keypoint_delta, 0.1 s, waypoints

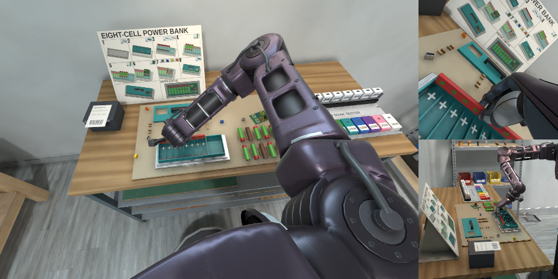R -104 545 366, 2 100 4, -12 -4 99, 2, tips 12 33 105, 20 47 106, 5 48 105, -8 36 47, -18 35 43. Base. Camera 616, 0 84 55, 100 0 0

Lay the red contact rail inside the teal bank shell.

R505505502491499504492499495t502516494i498492497m500493496r500500500l500500500 B500500500
